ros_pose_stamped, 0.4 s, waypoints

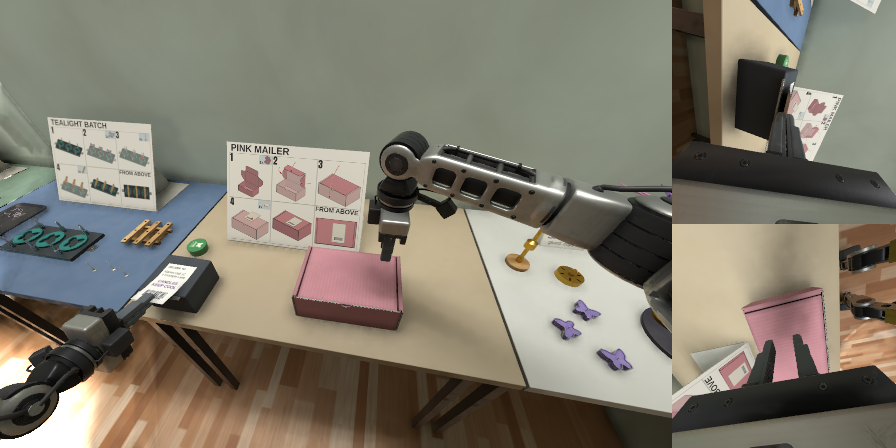R 479 -70 180, -1 0 -100, -100 8 1, 26. L 372 431 92, 96 -8 -26, 26 -2 97, 0. Base. Head 5 41. Camera 124 7 557, 75 6 -66, 8 -100 0
right_pose: {position: {x: 0.4787, y: -0.0696, z: 0.1799}, orientation: {x: 0.678, y: -0.735, z: -0.002, w: 0.003}}
right_gripper: {position: 0.0259}
left_pose: {position: {x: 0.3715, y: 0.4307, z: 0.0919}, orientation: {x: 0.585, y: 0.537, z: 0.412, w: 0.447}}
left_gripper: {position: 0.0000}
base: {forward: 0.0000, left: 0.0000, turn_left: 0.000}
head: {pan: 0.081, tilt: 0.722}

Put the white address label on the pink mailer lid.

right_pose: {position: {x: 0.4863, y: -0.0884, z: 0.1869}, orientation: {x: 0.678, y: -0.735, z: 0.005, w: -0.002}}
left_pose: {position: {x: 0.3553, y: 0.4319, z: 0.1326}, orientation: {x: 0.585, y: 0.537, z: 0.411, w: 0.446}}
left_gripper: {position: 0.0003}
base: {forward: -0.0001, left: 0.0000, turn_left: 0.000}
